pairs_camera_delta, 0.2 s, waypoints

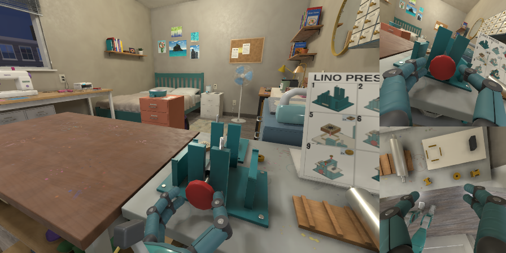R 395 97 57, 17 80 58, 86 16 -48, 88, tips 0 -56 146, 12 49 147, -12 49 147. L 10 125 275, 37 -38 85, 86 -19 -47, 62, tips 0 40 145, 12 -40 147, -12 -39 147. Base. Head 46 19. Camera 267, 0 -95 -32

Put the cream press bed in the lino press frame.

R: position x=+53 y=+17 z=+29 rotation rx=+0.3 ry=-2.2 rz=-1.2 grip=-16 thumb thumb_x=+0 thumb_y=+8 thumb_z=+0 index index_x=+0 index_y=-11 index_z=+0 middle middle_x=+0 middle_y=-11 middle_z=+0 | L: position x=-16 y=-24 z=-1 rotation rx=-0.2 ry=+5.2 rz=-2.0 grip=+2 thumb thumb_x=+0 thumb_y=+1 thumb_z=+0 index index_x=+0 index_y=-1 index_z=+0 middle middle_x=+0 middle_y=-1 middle_z=+0 | base forward=+0 left=+0 turn_left=+0.0 | head pan=-0.1 tilt=+0.0
